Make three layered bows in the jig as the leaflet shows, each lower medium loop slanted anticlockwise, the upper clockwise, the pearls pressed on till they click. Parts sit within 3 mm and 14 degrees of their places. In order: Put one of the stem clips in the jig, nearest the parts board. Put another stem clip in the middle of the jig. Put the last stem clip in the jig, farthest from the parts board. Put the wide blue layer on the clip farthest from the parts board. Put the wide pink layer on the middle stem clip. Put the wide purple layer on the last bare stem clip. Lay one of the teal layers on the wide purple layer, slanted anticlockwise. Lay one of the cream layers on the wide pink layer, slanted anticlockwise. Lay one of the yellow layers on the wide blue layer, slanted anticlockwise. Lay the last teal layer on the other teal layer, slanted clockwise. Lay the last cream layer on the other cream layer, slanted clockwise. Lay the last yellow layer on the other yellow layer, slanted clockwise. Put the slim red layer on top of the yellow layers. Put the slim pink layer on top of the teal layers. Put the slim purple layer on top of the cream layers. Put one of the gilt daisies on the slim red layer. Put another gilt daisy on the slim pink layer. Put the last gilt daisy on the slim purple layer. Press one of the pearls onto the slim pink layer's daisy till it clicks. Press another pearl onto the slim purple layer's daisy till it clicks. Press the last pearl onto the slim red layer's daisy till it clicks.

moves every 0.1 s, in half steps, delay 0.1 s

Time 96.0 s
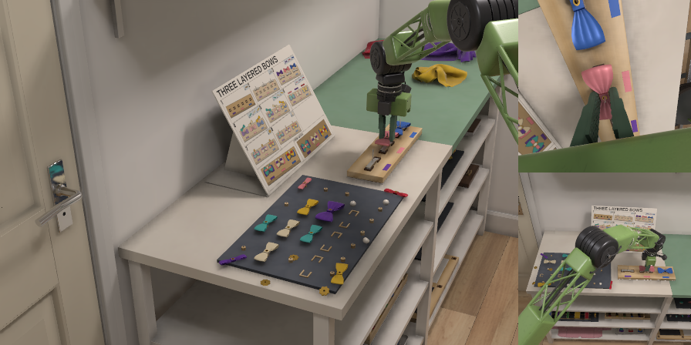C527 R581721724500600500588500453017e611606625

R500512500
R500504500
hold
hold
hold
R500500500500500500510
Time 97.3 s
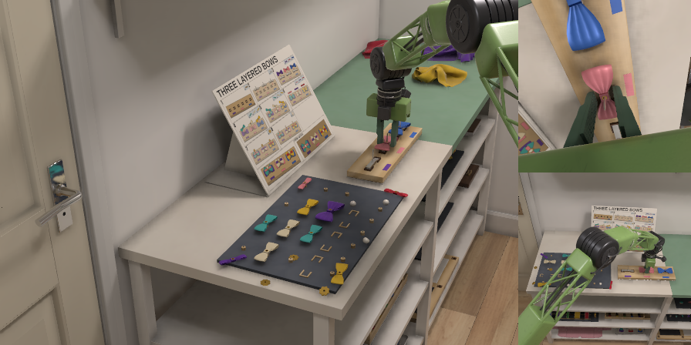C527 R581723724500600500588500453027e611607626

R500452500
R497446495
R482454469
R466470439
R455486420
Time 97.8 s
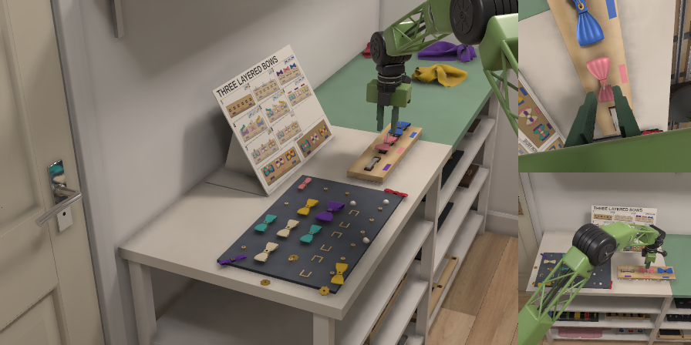C527 R580712721500600500588500453027e611600621

R452494410
R448500407
R448504407
R448504407
R448502407
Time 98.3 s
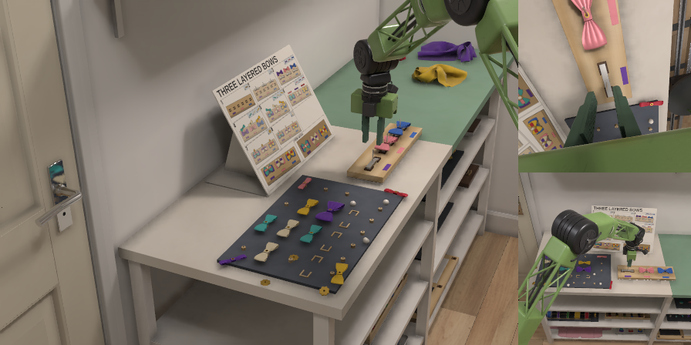C527 R566711697500600500588500453027e604586607

R450504407
R448504407
R448504407
R448504407
R449506409
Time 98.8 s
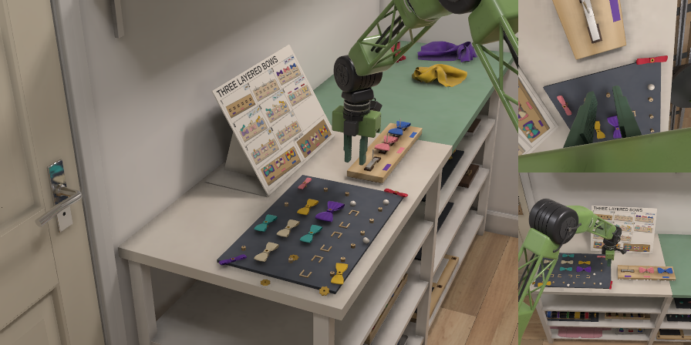C527 R552712671500600500588500453027e595576592

R449506409
R453512412
R456518419
R465524435
R474526453
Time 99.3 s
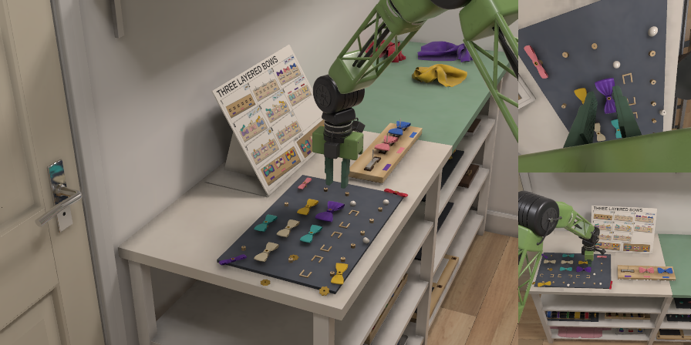C527 R538715647500600500588500453027e587570580

R485526474
R495522489
R499512498
hold
hold
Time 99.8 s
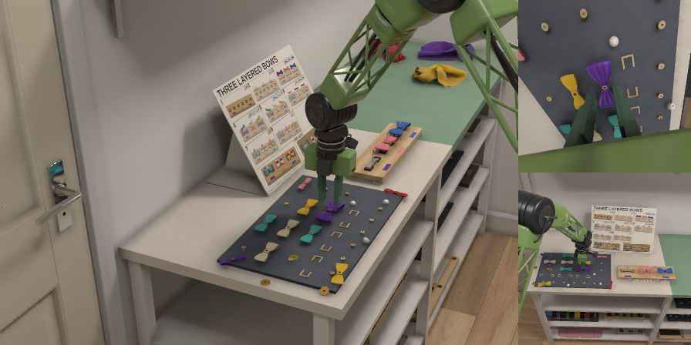C527 R535721640500600500588500453027e582572578

R500500500
hold
hold
R501514502
R504528503
R504532503
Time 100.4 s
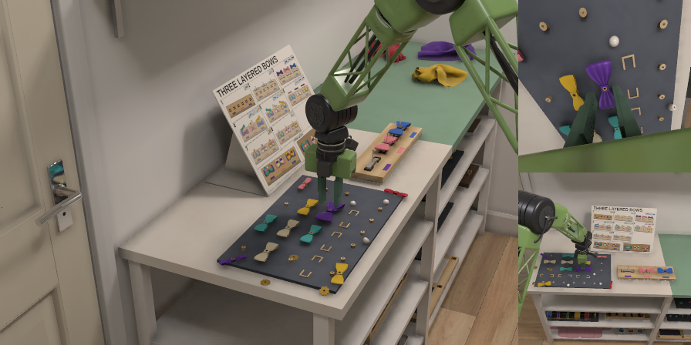C527 R535723640500600500588500453027e582572579

R500526500
R500520500
R500512500
hold
R500502500
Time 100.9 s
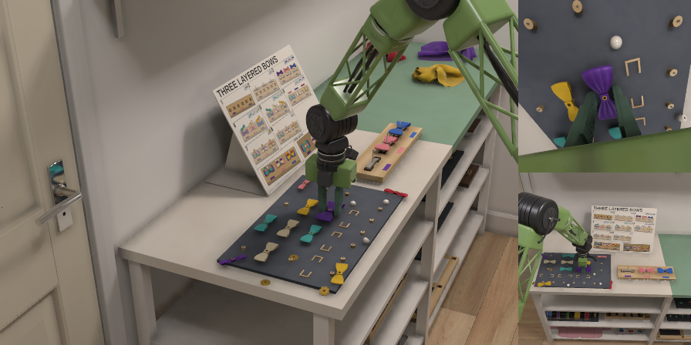C527 R535728640500600500588500453027e580576582

hold
hold
R500500500500500500473
hold
hold
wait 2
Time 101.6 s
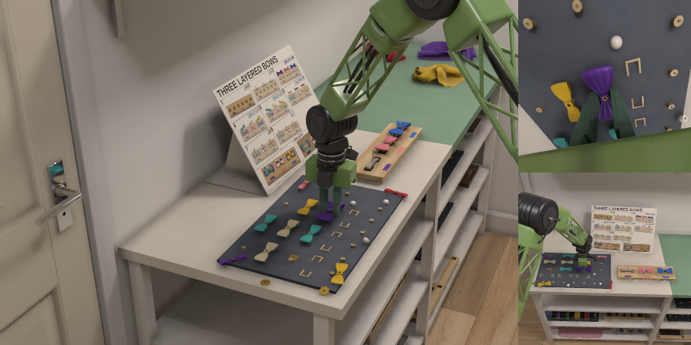C527 R535728640500600500588500453019e580576582

hold
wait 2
R500486500
R504474503
R517464525
R533464551
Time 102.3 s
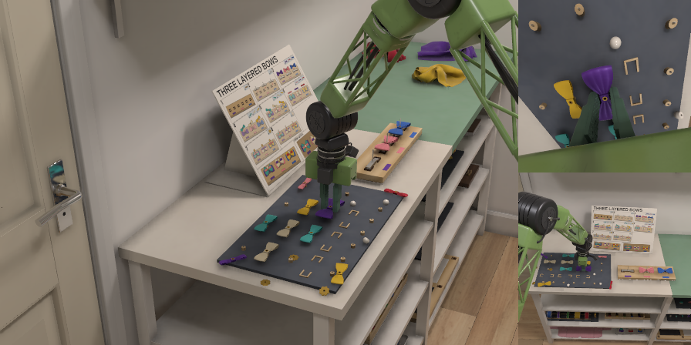C527 R535725640500600500588500453019e581574581

R545466567
R552472575
R554476580
R555478582
R557478581
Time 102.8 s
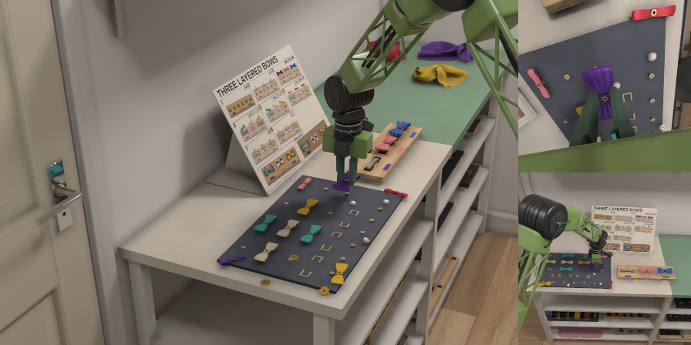C527 R548717659500600500588500453019e592574587

R557480581
R554480580
R554482580
R553484576
R547488570
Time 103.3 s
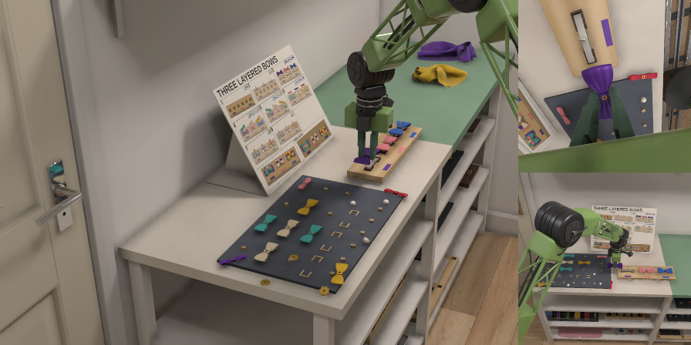C527 R563711681500600500588500453018e602578598

R538494557
R532500544
R519506528
R511510517
hold
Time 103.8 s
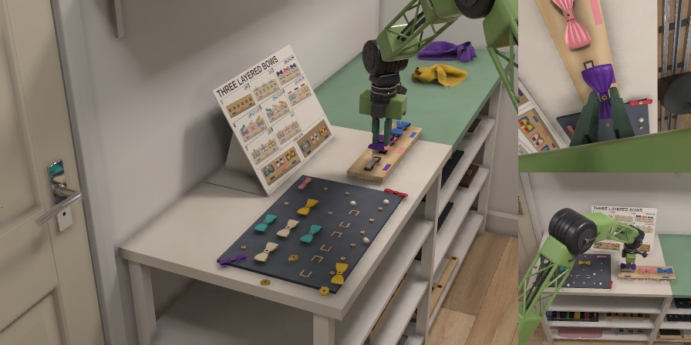C527 R573710695500600500588500453018e608583605

R501502502
hold
hold
hold
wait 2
R490504503
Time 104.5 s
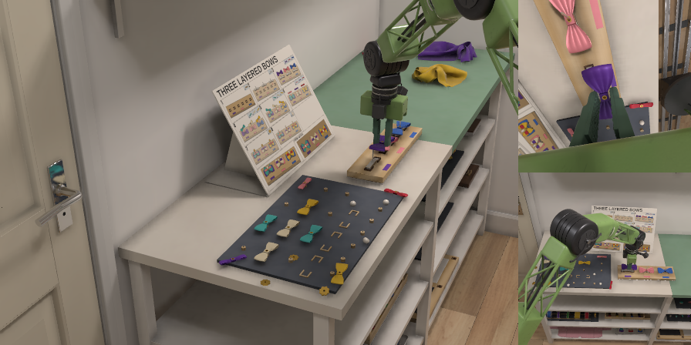C527 R573711696500600500588500453018e608584606

R479506508
R478508509
R481508507
R487506505
R492508502
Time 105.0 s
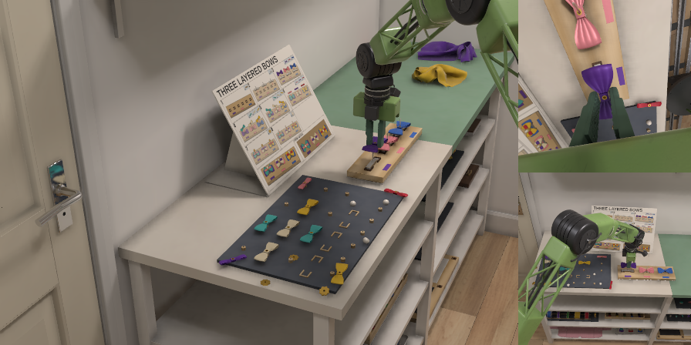C527 R569712698500600500588500453018e605586608

R498508501
R498512501
R500514500
R500516500
R500512500
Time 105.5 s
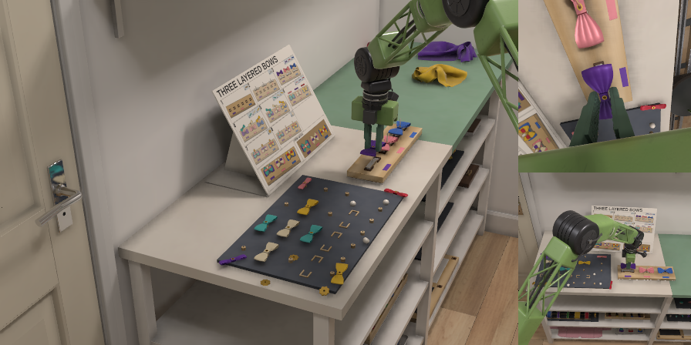C527 R568716698500600500588500453018e604588609

hold
hold
hold
R500512500
R500524500
R500530500
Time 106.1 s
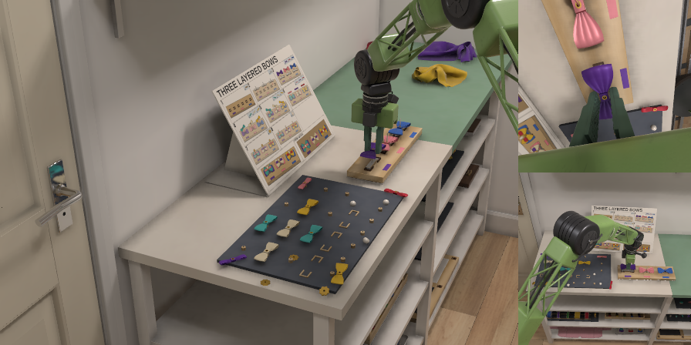C527 R568717698500600500588500453018e604589610

R500526500
R500518500
R500510500
R500504500
hold
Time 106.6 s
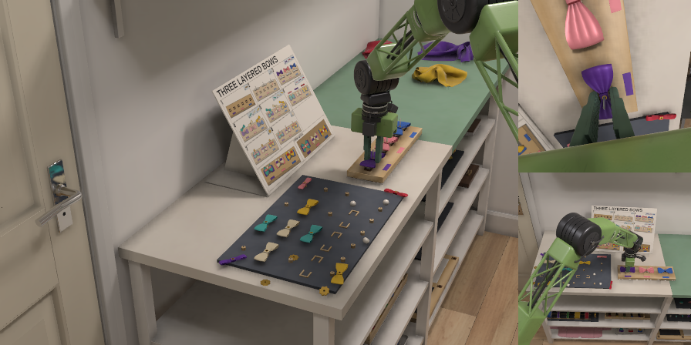C527 R568723698500600500588500453018e603592612

hold
R500500500500500500510
R500500500500500500509
hold
hold
R500498500
